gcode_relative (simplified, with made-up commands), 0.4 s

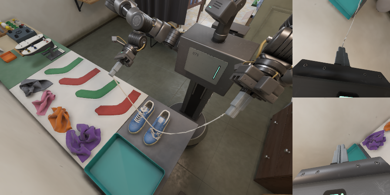R 545 -273 473, 96 8 -26, -8 -82 -56, 1. L 487 202 573, 81 -6 -58, -23 88 -42, 0. Base. Camera 767 147 920, -41 -39 -83, -65 76 -4

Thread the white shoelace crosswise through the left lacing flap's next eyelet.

T1 G91 G1 X0.0 Y0.0 Z0.0 A0.0 B0.0 C0.0 S0.0
T2 G91 G1 X-14.0 Y-74.3 Z-11.5 A15.2 B-1.8 C-26.4 S0.2
